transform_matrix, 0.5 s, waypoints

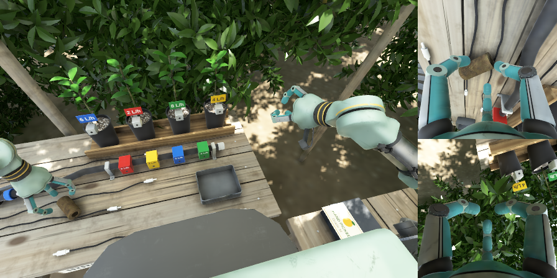R 488 -348 271, 81 14 -58, 32 71 62, 30, tips 0 -23 132, 20 11 132, -20 11 132. L 458 421 62, -8 -7 -99, 76 65 -11, 57, tips 0 23 146, 38 -22 147, -37 -21 147. Base. Camera 99 -18 683, 61 -15 -78, -23 -97 0
right matrix: -0.497 0.323 0.805 0.488 0.689 0.711 0.140 -0.348 -0.527 0.625 -0.576 0.271; gripper: 0.030; thumb: 0.000 -0.023 0.132; index: 0.020 0.011 0.132; middle: -0.020 0.011 0.132
left matrix: -0.650 0.756 -0.081 0.458 0.760 0.646 -0.072 0.421 -0.002 -0.108 -0.994 0.062; gripper: 0.057; thumb: 0.000 0.023 0.146; index: 0.038 -0.022 0.147; middle: -0.037 -0.021 0.147
base: 0.000 0.000 0.000

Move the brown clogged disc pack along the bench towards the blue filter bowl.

left matrix: -0.645 0.760 -0.082 0.458 0.764 0.641 -0.065 0.420 0.003 -0.104 -0.995 0.024; index: 0.038 -0.021 0.146
